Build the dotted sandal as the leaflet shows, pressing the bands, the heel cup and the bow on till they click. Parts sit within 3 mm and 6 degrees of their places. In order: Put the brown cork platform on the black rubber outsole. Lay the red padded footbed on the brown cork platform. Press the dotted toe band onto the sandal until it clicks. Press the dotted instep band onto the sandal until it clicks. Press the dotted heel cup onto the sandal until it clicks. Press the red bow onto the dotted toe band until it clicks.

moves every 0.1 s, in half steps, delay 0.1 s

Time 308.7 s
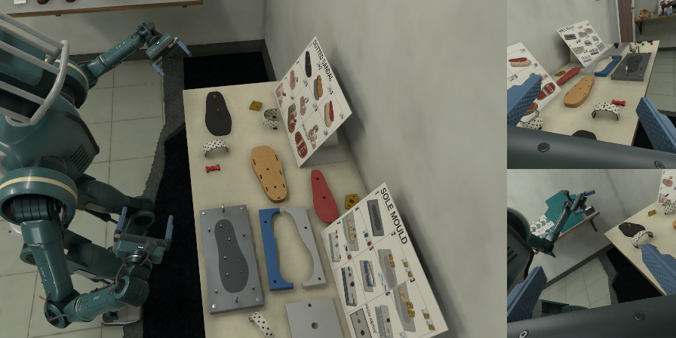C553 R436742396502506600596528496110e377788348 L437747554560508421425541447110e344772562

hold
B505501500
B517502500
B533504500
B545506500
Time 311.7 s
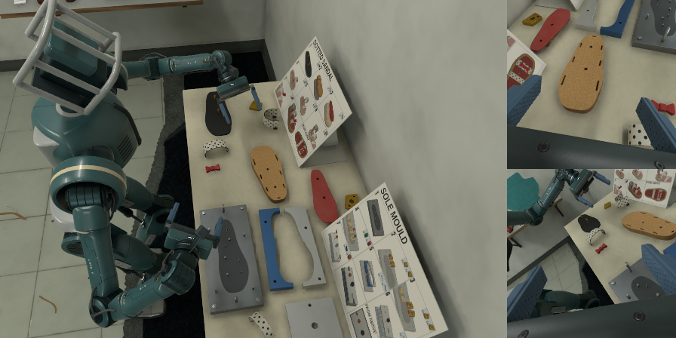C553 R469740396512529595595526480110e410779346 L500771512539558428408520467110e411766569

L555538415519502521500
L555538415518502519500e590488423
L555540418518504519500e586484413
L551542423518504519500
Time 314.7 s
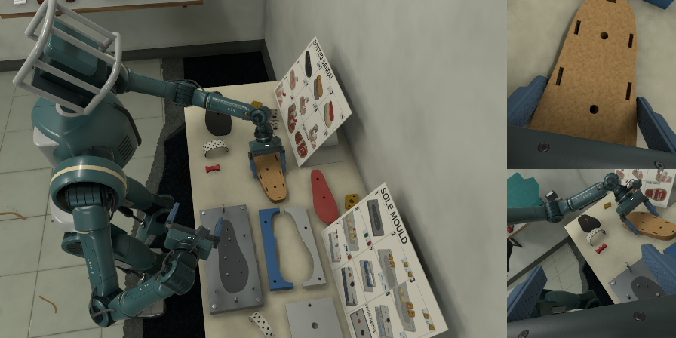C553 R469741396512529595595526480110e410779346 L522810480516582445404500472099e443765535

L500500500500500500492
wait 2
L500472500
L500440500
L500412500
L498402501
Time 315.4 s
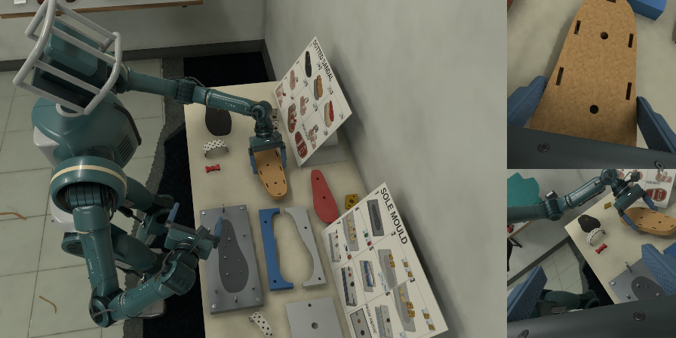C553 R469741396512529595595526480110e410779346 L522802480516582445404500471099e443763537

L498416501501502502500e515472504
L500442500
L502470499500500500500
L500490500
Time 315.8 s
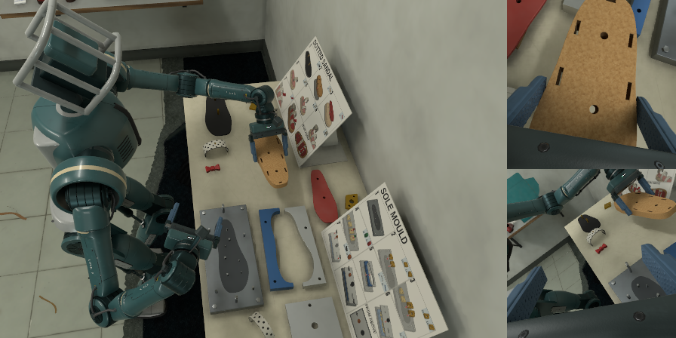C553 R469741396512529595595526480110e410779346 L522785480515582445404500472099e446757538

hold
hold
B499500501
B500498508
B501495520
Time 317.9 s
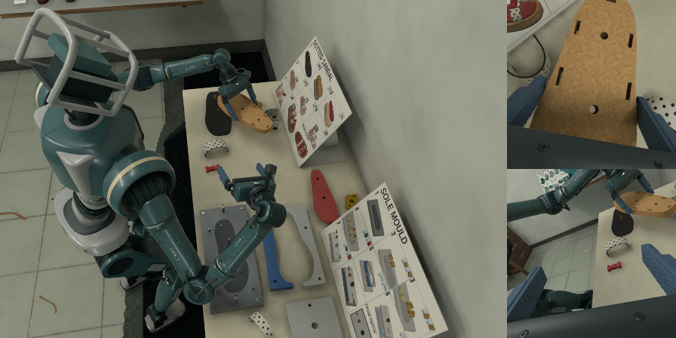C553 R495740434463529588592526530110e470779361 L499785533541582461431500428099e404757546

hold
hold
L500496500500486500500
L500494500500470500500
L498494501499458498500
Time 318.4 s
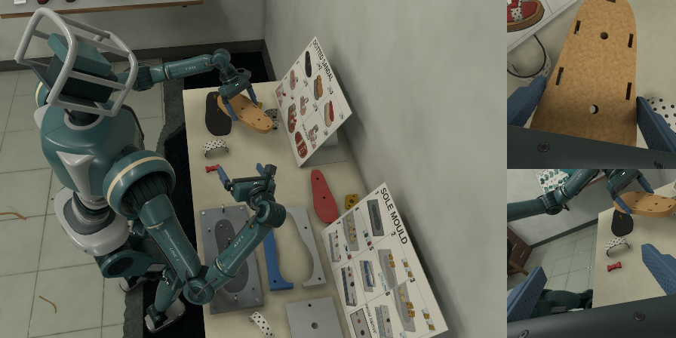C553 R495741434463529588592526530110e470779361 L499785533543582462434500425099e404758547

L497492502499450498500
L496490501499446498500
L493488497499444498500
L489486498500444500500
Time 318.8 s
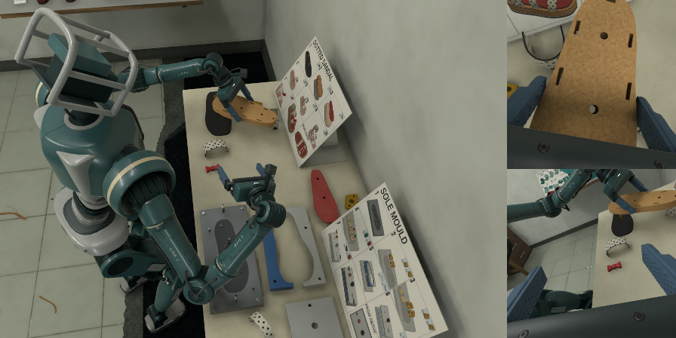C553 R495741434463529588592526530110e470779361 L498783534554582480465500406099e398761548

L483486497498444501500e499514491
L479484495498444501500e502516486
L475480493500444500500
L468476488500444500500
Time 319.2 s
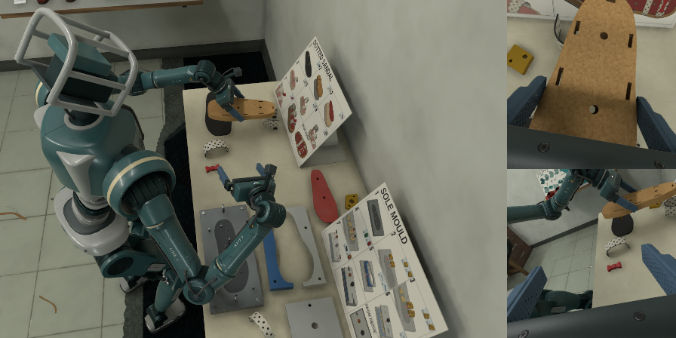C553 R495740434463529588592526530110e470779361 L495780533557582505508500400099e397764546

L459472483497444500500e514486502
L449468479498444501500e517460517
L441466475501446502500e522446521
L428462467501446502500e527442518
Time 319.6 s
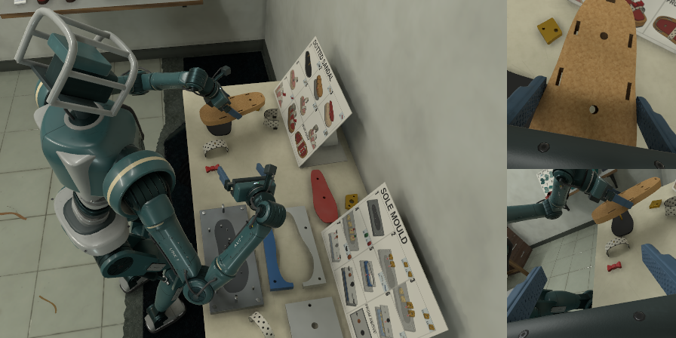C553 R495741434463529588592526530110e470779361 L486774530550582528549500413099e400761547

L419460464498448501500e529432517
L416468471497448502500e523388530
L415482486498448504500e516354533
L416500505501444504500e506372523
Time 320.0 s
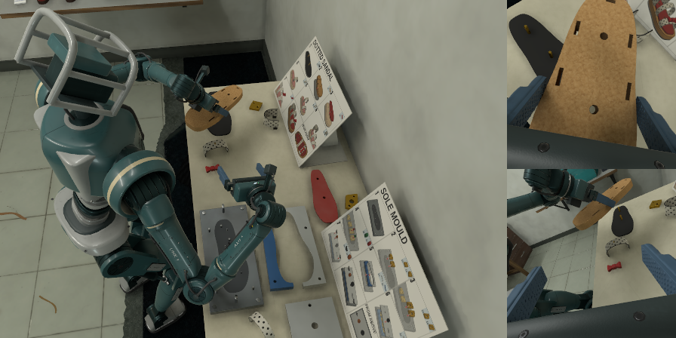C553 R495740434463529588592526530110e470779361 L470766522536581545579499438099e405744552

L422518521499442506500e496412512
L430536536498444504500e484442516
Re500502500 L437552549500444503500e477460516
L445566558500446503500e473470517
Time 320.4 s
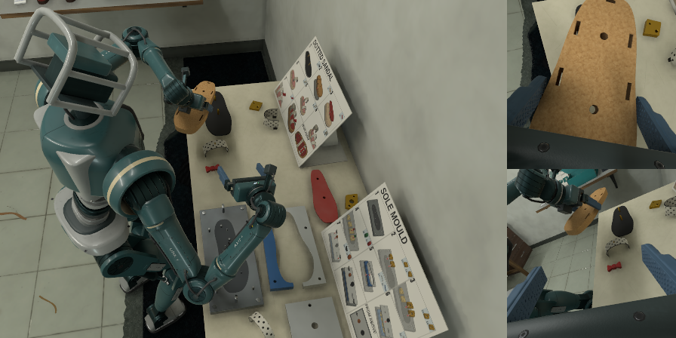C553 R495740434463529588592526530110e469779361 L455767524517581556596500470099e404724556

L455568561498452501500e475474513
L469556551500464500500e481476511
L479538537500476500500e489484505
L490520517500486500500e497490500
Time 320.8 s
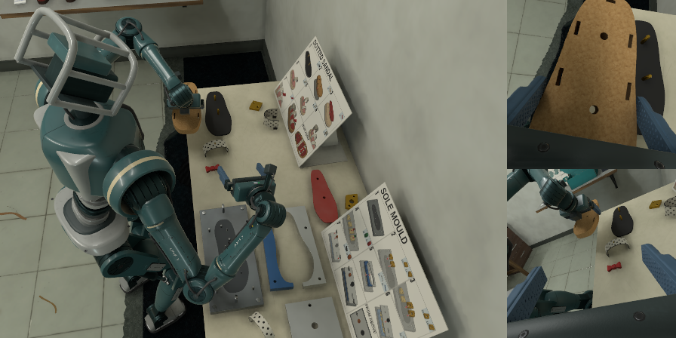C553 R495740434463529588592525530110e469779362 L444783537493582558599501511099e399718559

L496506505e498500501
hold
hold
hold
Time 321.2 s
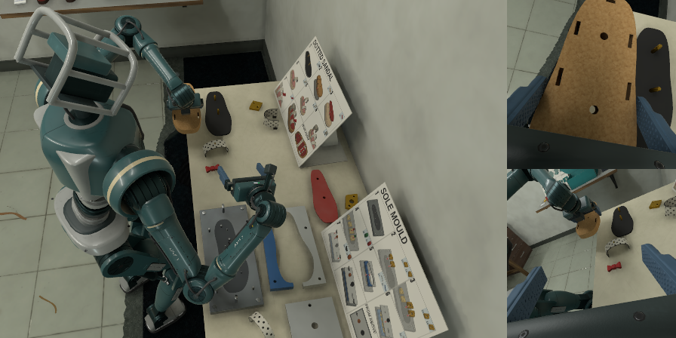C553 R495740434463529588592525530110e469779362 L442785540490582557599501517099e398717559

hold
L502498499
hold
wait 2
L523500516
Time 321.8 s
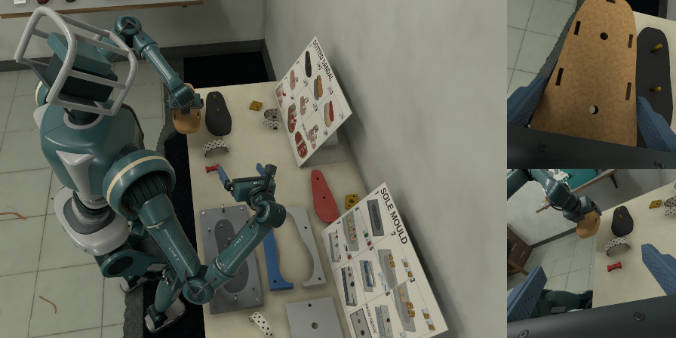C553 R495741434463529588592526530110e469779362 L442785540490582557599501517099e399717559

L548500534500498500500
L572500550
L584500558500498500500
L588504563
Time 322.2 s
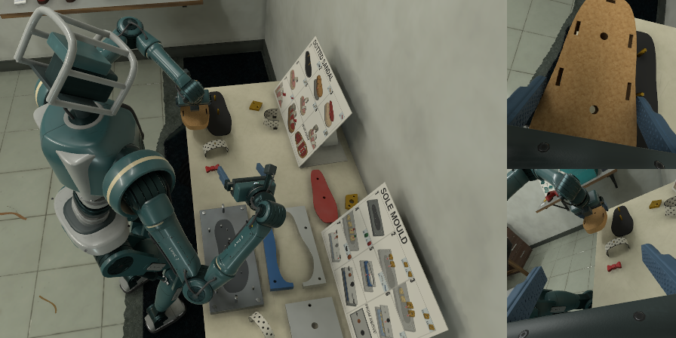C553 R495741434463529588592526530110e469779362 L452785546488582557598502518099e401718558

L582516558e542512473
L556540539502500499500e533520477
L530558518
L511552505
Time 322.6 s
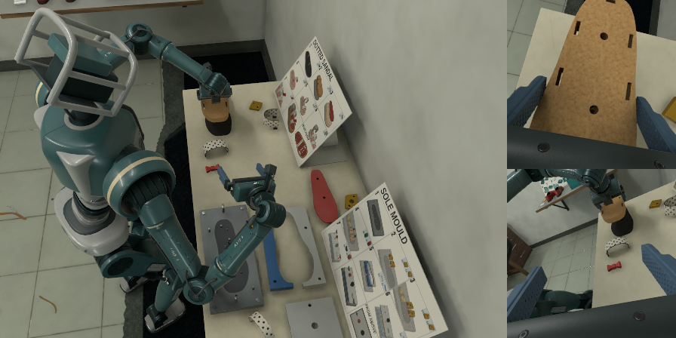C553 R495741434463529588592526530110e470780361 L468790558487582556598502519099e409721553

L503534500
L500516500
hold
hold
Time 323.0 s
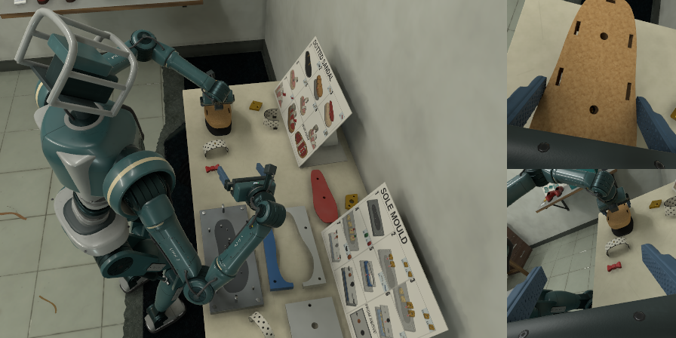C553 R495740434463529588592526530110e470780361 L469798559487581557598502519099e411726551

hold
L499500498
L499504498
L499508498
L502510499
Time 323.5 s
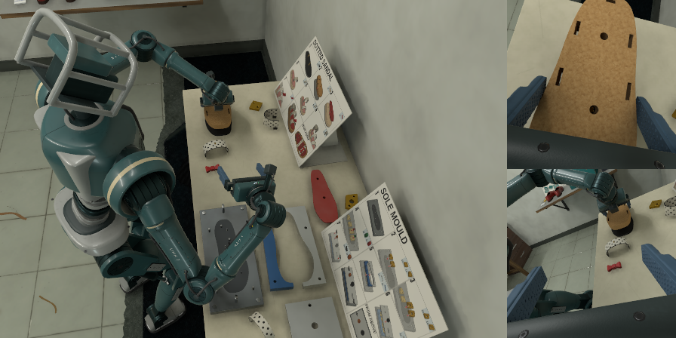C553 R495741434463529588592526530110e470780361 L469799559488581557598502519099e411726551

L502510499
L500510500499500498500
L500512500
L499512498
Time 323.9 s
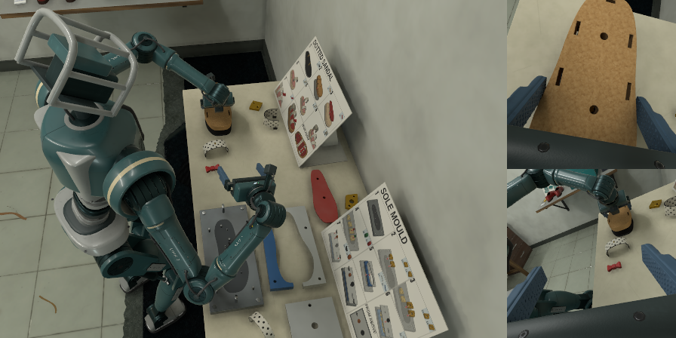C553 R495741434463529588592526530110e470780361 L469801559488582556598501519099e411727551

L499510498
L500510500
L500510500
L500510500
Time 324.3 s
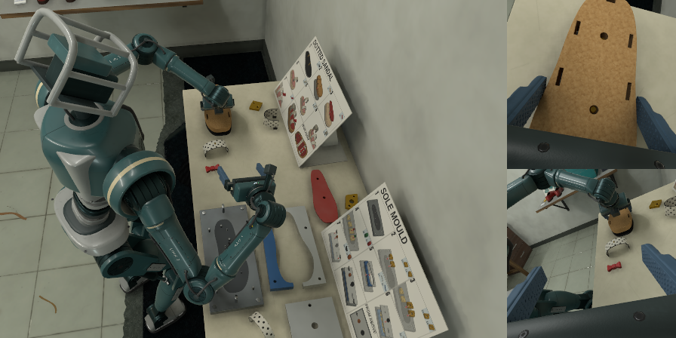C553 R495741434463529588592526530110e470780361 L469804559488582556598501519099e411729551

L500510500
L500512500
L500512500
L500510500
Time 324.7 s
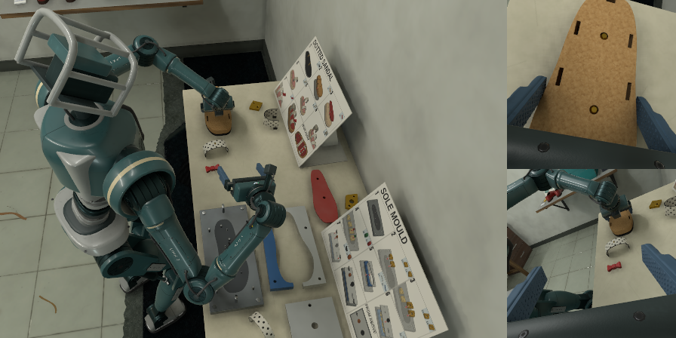C553 R495741434463529588592526530110e470780361 L469806559488582556598501519099e411730550

L500510500
L500510500
L500512500
hold
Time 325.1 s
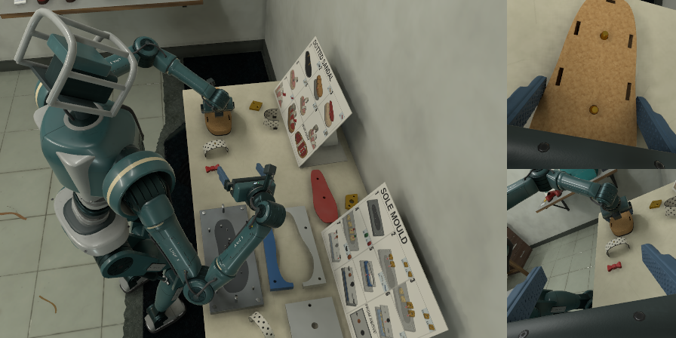C553 R495740434463529588592525530110e470779361 L469807559488581557598501519099e412731550

L500500500
hold
hold
hold
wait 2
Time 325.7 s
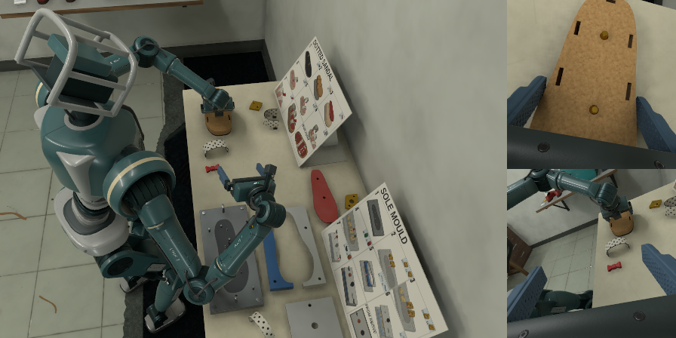C553 R495741434463529588592526530110e470780361 L469807559488582557598501519099e412731550

L500502500500500500514
hold
hold
hold
R506504501499500498482 L500494500
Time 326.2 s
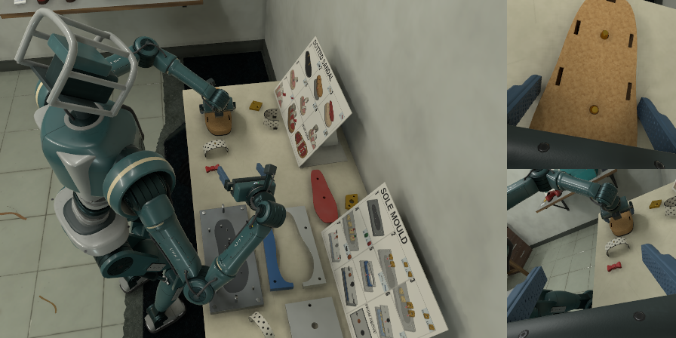C553 R495741434463529588592526530110e470780361 L469808559488582557598501519110e412731550

R525516507495500496500 L500470500
R547532516488502494500 L498444501
R569546522482502488500 L490424507501504502500
R582556526478504486500 L478418518501510502500
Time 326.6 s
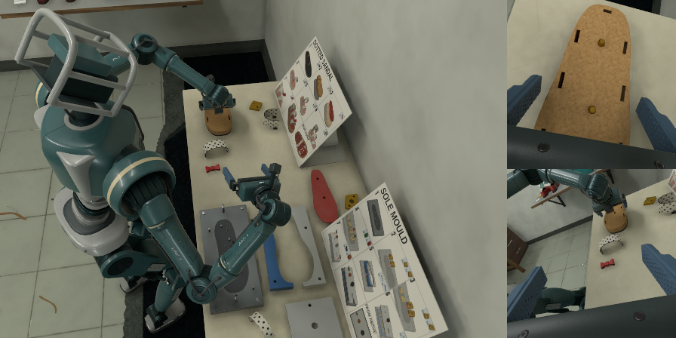C553 R501744436464534587593524529110e473778361 L469801559488582556598501519110e411728551

R587560527477504484500 L456438538500520500500
R588558529477504484500 L437468553498530501500
R589558530477506484500 L429488562498534501500
R590560527477506484500 L426498562500534500500
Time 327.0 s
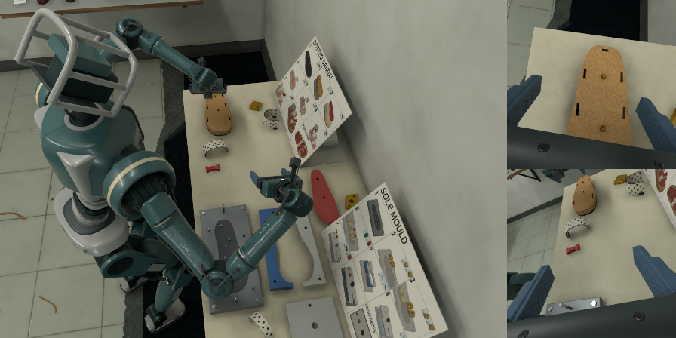C553 R519757442470551580595519524092e483770363 L460788566497582558600501504110e396718560

R590558527477504484500e544478542 L425500560500534500500e381486532
R590558527479504483500 L425500560500536500500e376488521
R588558529479504483500 L426500562500536500500
R590558527477504484500 L430502556500534500500
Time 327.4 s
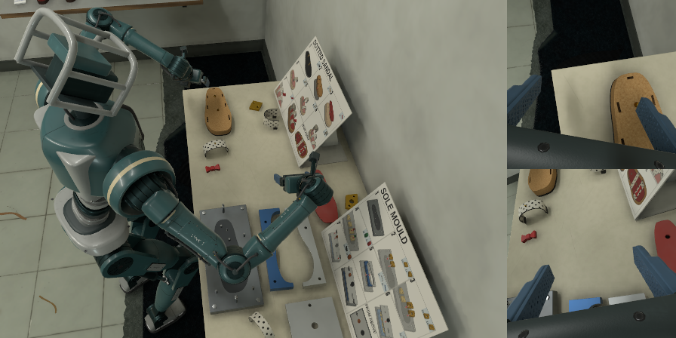C553 R539770448478567571598512519092e493764371 L443787580513581557597501477110e370715567

R591556529477504484500 L445502543500526500500
R588558529480504485500 L463500531500516500500
R578560524481504487500 L481500515500508500500
R563558520485504489500
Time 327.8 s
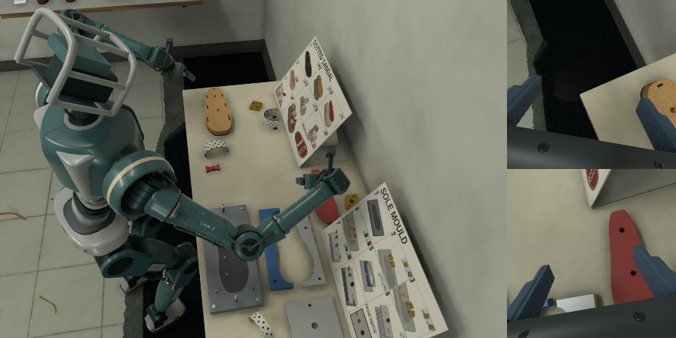C553 R558782454487580559599505515092e502759386 L431788590524581553591501458110e348717567

R538546513491504491500
R516532506497502495500
R504516502
hold
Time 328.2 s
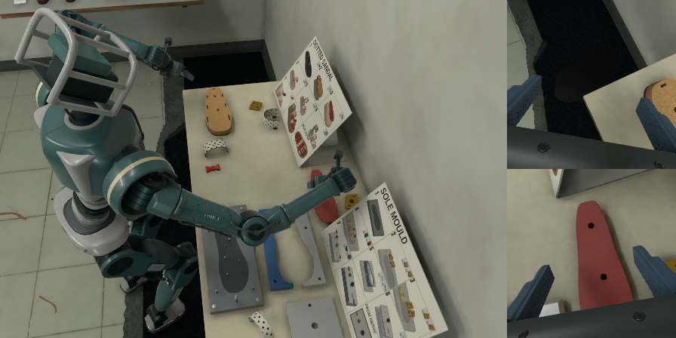C553 R567792456493585553599500513092e504757394 L430788590525581553590501457110e347717566

hold
hold
R503510493
R505522489
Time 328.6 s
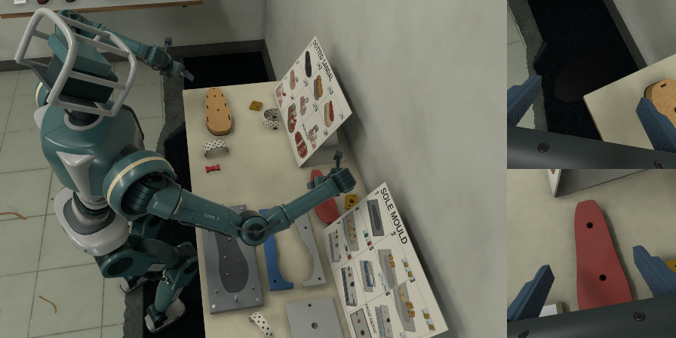C553 R567793456493585553599500513092e504757394 L430788590525581553590501457110e347717566

R505532489500502500500
R503536491
R501536494
R502534499
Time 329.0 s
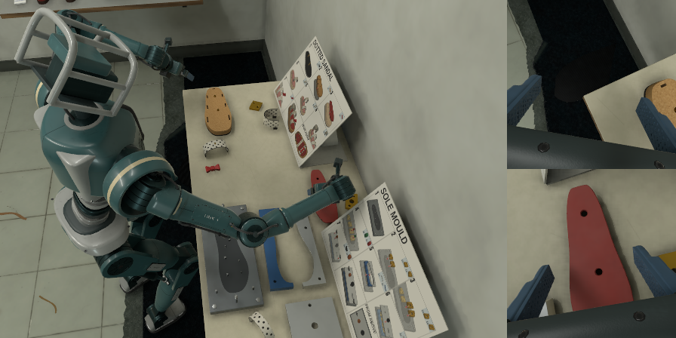C553 R568800454494585553599500512092e504759394 L430788590525581553590501457110e347717566

R500526500
R500516500
R500508500
hold
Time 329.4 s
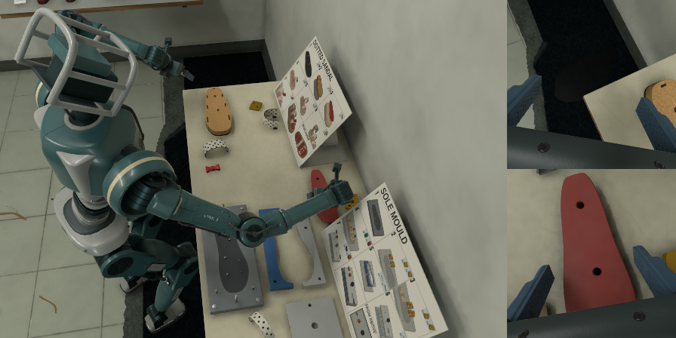C553 R568805454494585553599500512092e503760394 L430788590525581553590501457110e347717566

hold
hold
R500500500500500500473
hold
hold
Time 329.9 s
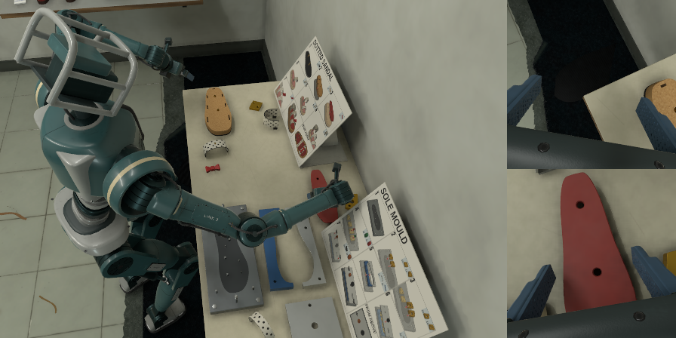C553 R568805454494585553599500512084e503760394 L430788590525581553590501457110e347717566

hold
hold
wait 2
R500500500500500500490
hold
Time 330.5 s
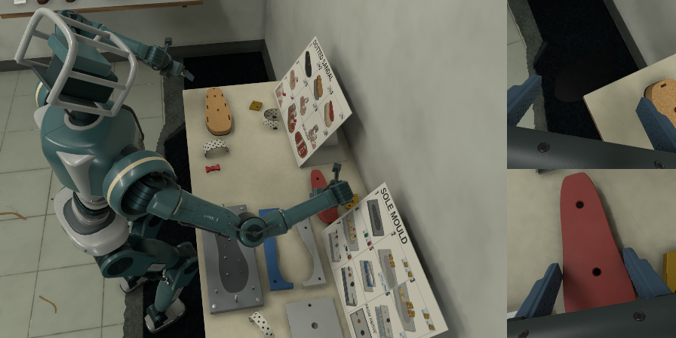C553 R568805454494585553599500512071e503760394 L430788590525581553590501457110e347717566

hold
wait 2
R500472500
R497444500e504492492
R485420503e503492483
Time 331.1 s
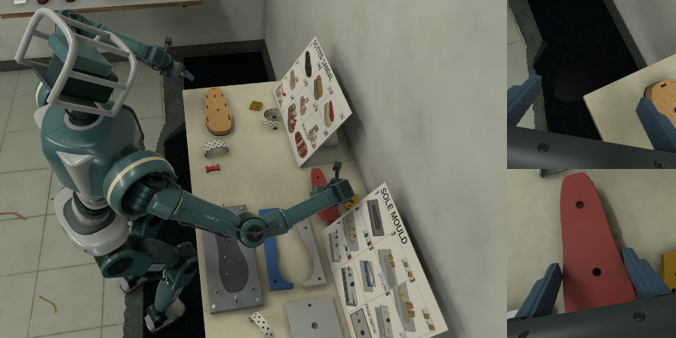C553 R568801454494585553599500512071e503760394 L430788590525581553590501457110e347717566

R469414507e500494476
R440434512500498500500
R414464521500496500500
R406486536501496502500
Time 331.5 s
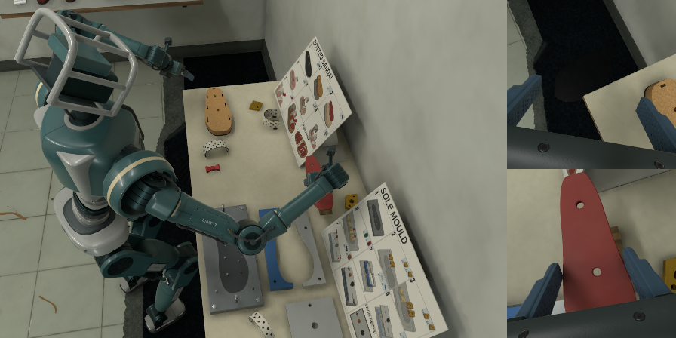C553 R558786456494585552599499513071e502759388 L430788590525581553590501457110e347717566

R411496555
R419500569500496503500
R425500574e491526533
R428500579
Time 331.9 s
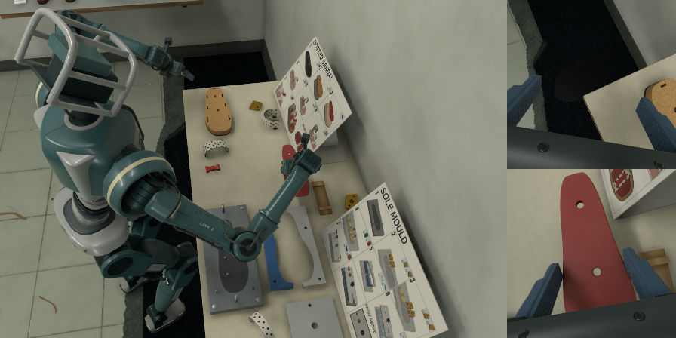C553 R542785466493585552599500515071e499764385 L430788590525581553590501457110e347717566

R434500583
R437500585502498499500
R439500587
R439498584500498500500
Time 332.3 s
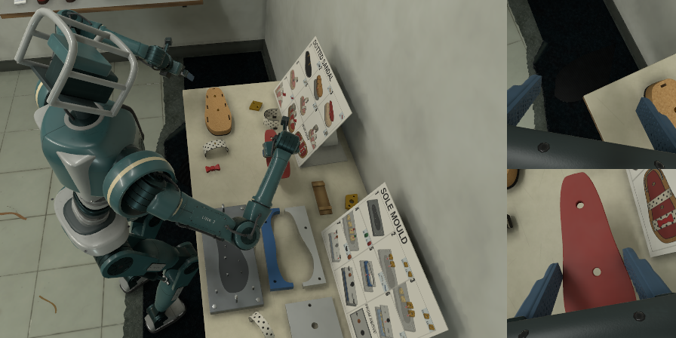C553 R525785487492585552599500516071e498769396 L430788590525581553590501457110e347717566

R440498586e490512570
R440500586e484512572
R437500585501498502500e483506570
R436498583e482502569
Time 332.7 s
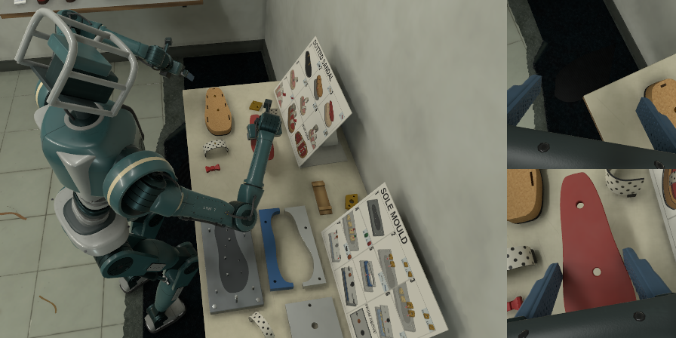C553 R512785506491585551599500517071e496771411 L430788590525581553590501457110e347718566

R435500582e480500570
R435498582502500499500e478496569
R434498580e473494570
R431498580e470492569
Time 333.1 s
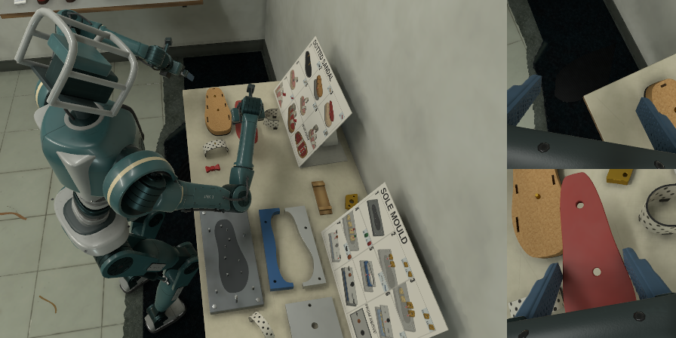C553 R499785522490585552598501518071e491771427 L430788590524581553590501457110e347717566

R431500580e468488569
R431498580e465484568
R429500576500498500500e461482566
R432510574e457484561
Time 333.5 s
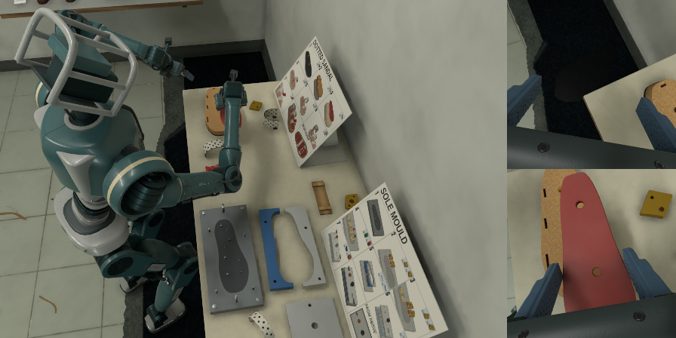C553 R482785542490585552598500518071e484768442 L430788590525581553590501457110e347717566

R439524567e456488553
R457542547
R475554527
R488548511
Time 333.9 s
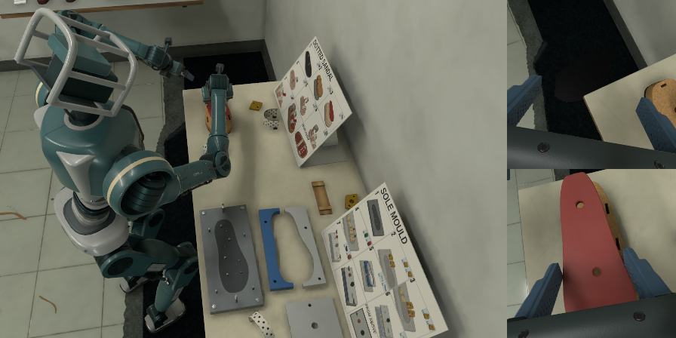C553 R471792555490585551598500519071e475765454 L430788590525581553590501457110e347717566

R497530502
R500514500
hold
hold
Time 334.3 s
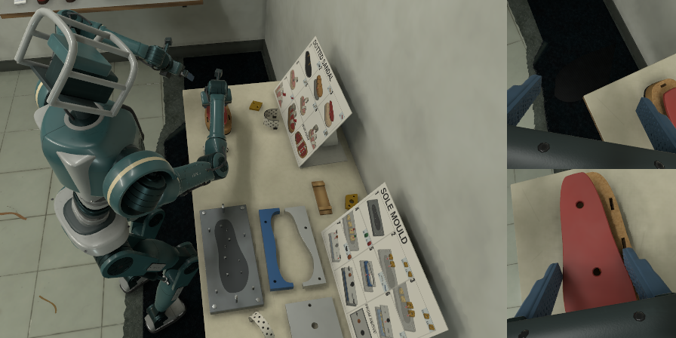C553 R470798556490585552598500518071e473767454 L430788590525581553590501457110e347717566

hold
R503502500502502499500
R507504503502504499500
R508506504500506500500
R505506504500504500500e509494499
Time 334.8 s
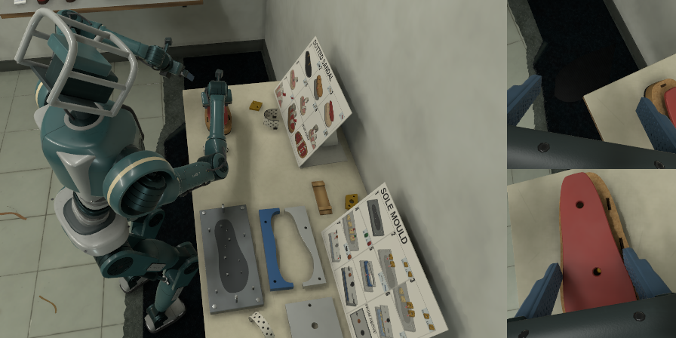C553 R471799556491585552599500516071e473767453 L430788590525581553590501457110e347717566

R501510502e512494496
R502512499e507498495
R502510499
R500510500
